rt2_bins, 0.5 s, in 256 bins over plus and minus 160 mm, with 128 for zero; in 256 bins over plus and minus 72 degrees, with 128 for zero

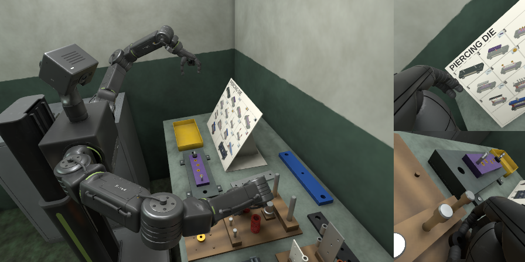R 528 -241 -2, 0 1 -100, -31 95 1, 8, tips 15 24 90, 15 53 92, 5 36 57, -8 34 52, -18 34 46. L 500 328 334, 0 0 -100, -100 0 0, 65, tips 13 0 104, 20 -78 105, 5 -78 105, -8 -34 56, -18 -33 50. Base. Camera 357 -743 680, 11 83 -54, 98 -19 -9

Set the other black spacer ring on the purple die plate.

0 126 132 154 128 128 127 255 128 128 128 128 128 128 128 129 125 128 129 126 128 129 126 128 128 128 128 128 128 49 128 128 128 128 128 128 128 128 128 128 128 128 128 128 128 128 128 128
